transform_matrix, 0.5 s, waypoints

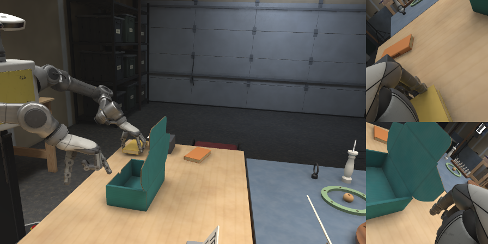R 680 -293 200, 6 4 -100, 77 63 8, 73, tips 9 -10 133, 16 112 134, 7 47 80, -11 44 72. L 530 310 30, 1 -1 -100, -99 -12 -1, 87, tips 10 0 134, 25 -105 137, 7 -102 136, -11 -103 132. Base. Camera 1142 -934 601, -25 92 -29, 96 27 4
right matrix: -0.631 0.773 0.060 0.680 0.775 0.630 0.045 -0.293 -0.003 0.075 -0.997 0.200; gripper: 0.073; thumb: 0.009 -0.010 0.133; index: 0.016 0.112 0.134; middle: 0.007 0.047 0.080; ring: -0.011 0.044 0.072
left matrix: 0.122 -0.992 0.012 0.530 -0.992 -0.122 -0.006 0.310 0.008 -0.011 -1.000 0.030; gripper: 0.087; thumb: 0.010 0.000 0.134; index: 0.025 -0.105 0.137; middle: 0.007 -0.102 0.136; ring: -0.011 -0.103 0.132
base: 0.000 0.000 0.000

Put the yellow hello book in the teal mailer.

right matrix: -0.631 0.773 0.061 0.680 0.775 0.630 0.046 -0.294 -0.003 0.076 -0.997 0.200; thumb: 0.009 -0.009 0.133; index: 0.016 0.111 0.134
left matrix: 0.105 -0.994 0.009 0.561 -0.995 -0.105 -0.005 0.172 0.006 -0.008 -1.000 0.095; gripper: 0.073; thumb: 0.013 -0.051 0.126; index: 0.023 -0.080 0.139; middle: 0.007 -0.093 0.136; ring: -0.011 -0.098 0.132
